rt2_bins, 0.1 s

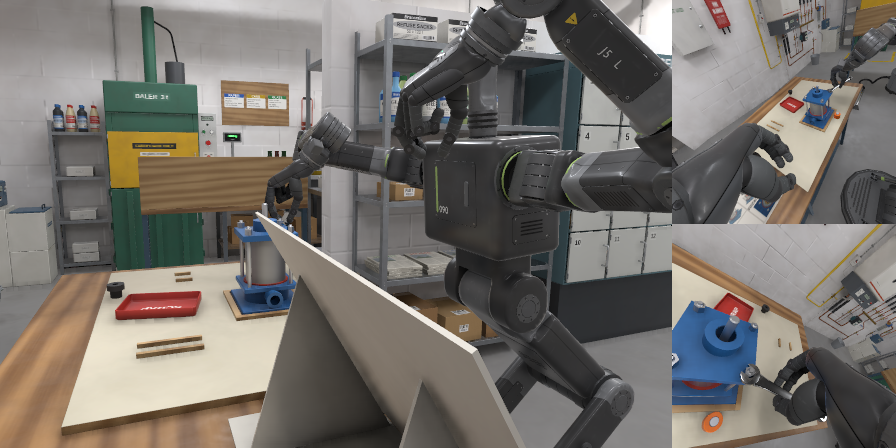R 436 -174 181, -1 -6 -100, 89 -45 2, 10, tips 15 35 124, 24 59 125, 6 61 125, -10 43 55, -22 42 50. L 361 331 343, -22 -31 -93, -82 58 0, 14, tips 15 -32 125, 24 -62 125, 6 -61 125, -10 -40 66, -21 -39 59. Base. Camera 714 893 343, -35 -92 -16, -93 36 1

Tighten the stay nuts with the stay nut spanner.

0 128 128 128 127 128 127 255 128 128 128 128 128 128 128 128 128 128 128 128 128 128 128 128 128 128 128 128 128 216 128 128 128 128 128 128 128 128 128 128 128 128 128 128 128 128 128 128
